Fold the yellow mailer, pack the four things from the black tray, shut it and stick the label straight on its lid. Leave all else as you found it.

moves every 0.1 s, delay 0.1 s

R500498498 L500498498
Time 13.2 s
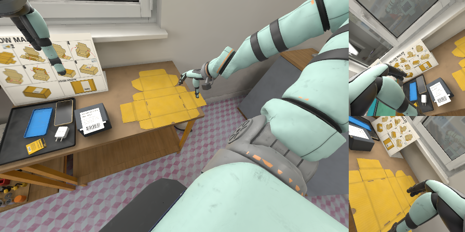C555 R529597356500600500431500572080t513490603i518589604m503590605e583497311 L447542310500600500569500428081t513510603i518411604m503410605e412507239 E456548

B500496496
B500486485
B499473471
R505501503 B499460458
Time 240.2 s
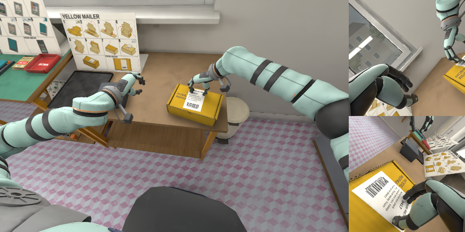C559 R521613349500600501407500538039t513513604i518565606m503565605e584562283 L464589337522582553469558424016t513475605i518446605m504446605e377571270 E514545

hold
Rm500505502
Rt500501501 L501499499
Ri501500501
L501499500
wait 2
R501495499t499500500
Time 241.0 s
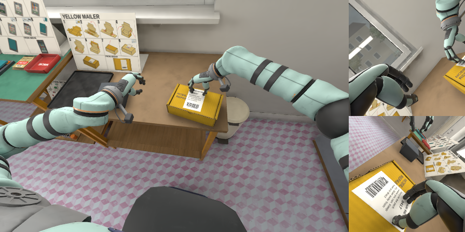C559 R521613349500600501407500538039t513514605i518566606m504565605e584562283 L464589337522582553469558424016t513475605i518446605m504446605e378572270 E514545

R499487496
R492489481m500501500
R487497466m500497499
R491503474m500496499 L501498497
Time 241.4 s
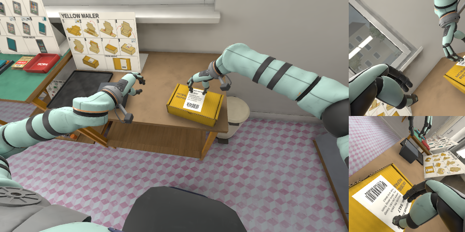C559 R519610345500600501408500538041t513514605i518565606m503570607e587560281 L464589337522582553469557424016t513475605i518446605m504446605e378572269 E514545

R497507490m500497499
R500509498e496504500
R501509499e497503500
hold
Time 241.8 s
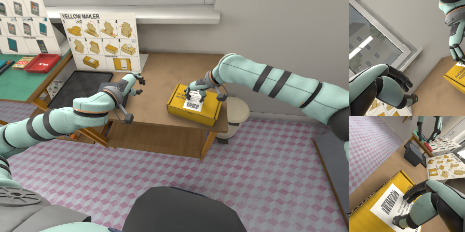C559 R517613340500600501408500538039t513514605i518565606m503566605e589561281 L465589337522582553469558424016t513475605i518446605m504446605e378572270 E514545

R501502498t500499499
R501495499
R500487496
R494488482
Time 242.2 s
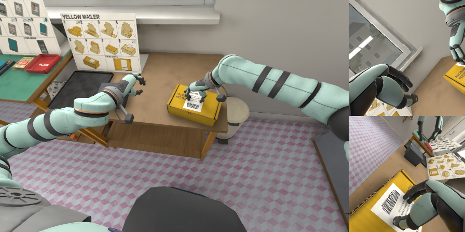C559 R517613340500600500408500538040t512513604i518565606m503566605e590561281 L465589337522582553469558424016t513475605i518446605m504446605e378572270 E514545

R488496469
R492503477
R498507491
R500508498
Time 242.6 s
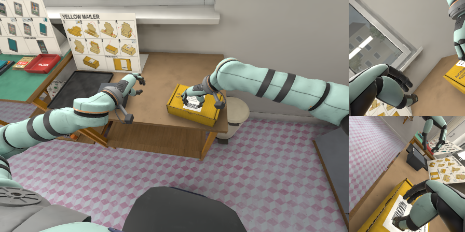C559 R513611331500600501408500538040t512512604i518565606m503566605e593559280 L465589337522582553469558424016t513475605i518446605m504446605e378572270 E514545

R500508499
R500504499
R501500499
R501493499t500501501
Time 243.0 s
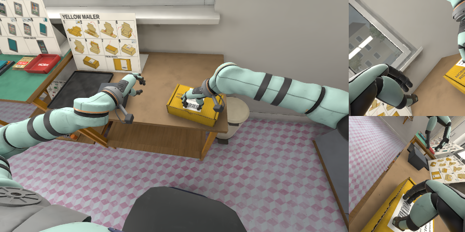C559 R513614331500600501408499538040t512512604i518565606m503565605e592561279 L465589337522582553469558424016t513475605i518446605m504446605e378572270 E514545

R501485499
R501487499
hold
hold
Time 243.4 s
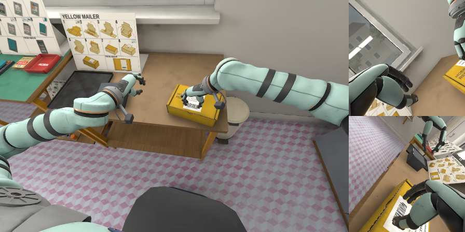C559 R513610331500600501408500538040t512513605i518565606m503566605e593558279 L465589337522582553469558424016t513475605i518446605m504446605e378572269 E514545

hold
R510480494t500497500i500502500m500502500 Lt500503500i500497500m500497500
R521463489500502501500t500492500i500508500m500507500 Lt500509500i500492500m500492500
R531466483501506503500t500490500i500510500m500509500 Lt500514500i500487500m500486500
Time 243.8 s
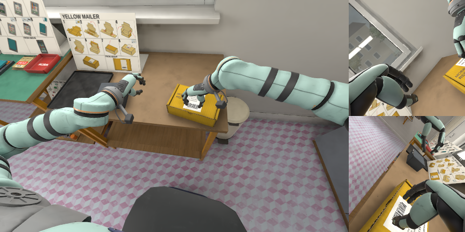C559 R515607330500600501408500538040t512513605i518566606m503566605e595556279 L465589337522582553469558424017t513475605i518446605m504446605e378572269 E514545

R539476478502509504500 Lt500517500i500483500m500484500
R543482476502510505500m500504500 Lt500515500i500485500m500485500
R544483476502511505500
R544484475502511504500 Li500496500
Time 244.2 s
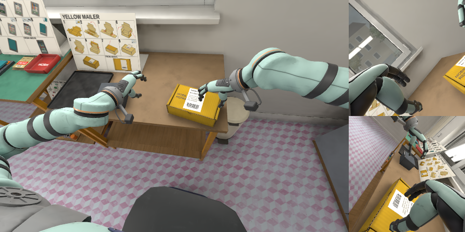C559 R530595322495600504413493549058t512504605i518575606m503575605e612550267 L465589337522582553469558424051t513492605i518428605m504429606e378572270 E514545

R543484475502510504500
R543484476502510505500
R540486477502510505500
R525491485501506503500
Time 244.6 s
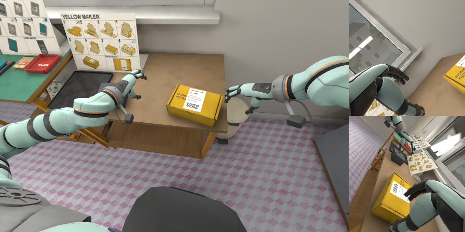C559 R549588312489599510423485562059t512503605i518575606m503575605e627544245 L464589337522582553469558424060t513497605i518424605m504424605e378572270 E514545

hold
hold
hold
hold
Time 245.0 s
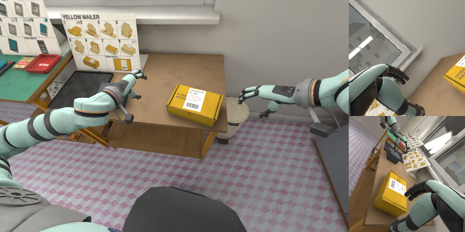C558 R555586309487598512427482566059t512503605i518575606m503575605e630541237 L465589337522582553469558424060t513497605i518424605m504424605e378572270 E514545

hold
R501498498 L500498498
R500498498 L499498498
L499498498
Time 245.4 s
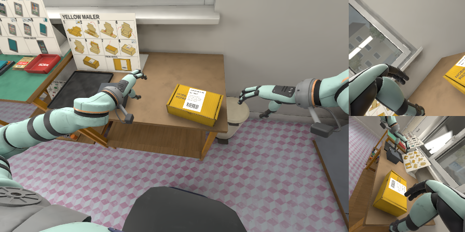C558 R555586309487598512427483566059t512503605i518575606m503575605e630541237 L464589337522582553469558424060t513497605i518424605m504424605e378572270 E514545

hold
L500498499
hold
hold
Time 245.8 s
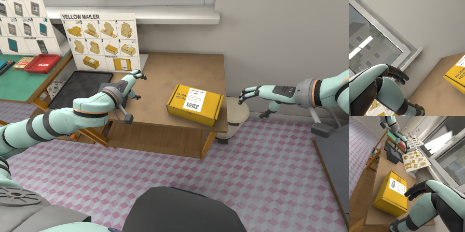C559 R555586308487598512427483566059t512503605i518575606m503575605e630541237 L464589337522582553469558424060t513497605i518424605m504424605e377572269 E514545

hold
hold
hold
hold
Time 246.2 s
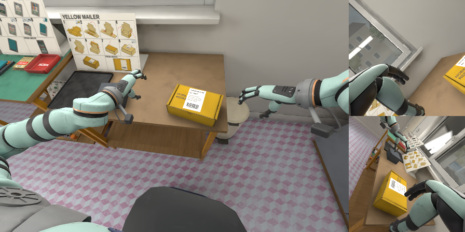C559 R555586308487598512427483566059t512503605i518575606m503575605e630541237 L464589337522582553469558424060t513497605i518424605m504424605e377572270 E514545

done
